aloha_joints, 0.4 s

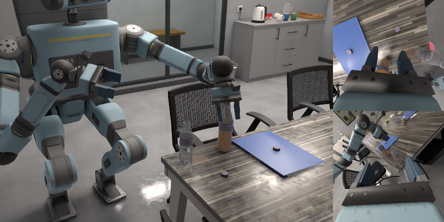R joints 42 16 -28 120 -132 65 21, 581 -48 293, 58 78 -23, 73 -62 -29, 78. L joints 68 33 -50 79 -124 87 1, 782 278 177, 43 -11 -90, -51 -85 -14, 48. Torso joints 40. Camera 1541 -450 650, -78 49 -40, 53 85 0
[1.183, 0.567, -0.872, 1.381, -2.167, 1.520, 0.018, 0.51, 0.729, 0.286, -0.484, 2.100, -2.302, 1.141, 0.358, 0.83, 0.040]

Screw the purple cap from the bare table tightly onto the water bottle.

[1.337, 0.279, -1.013, 0.816, -2.099, 1.685, -0.278, 0.48, 0.662, 0.239, -0.609, 1.990, -2.443, 0.945, 0.193, 0.83, 0.040]
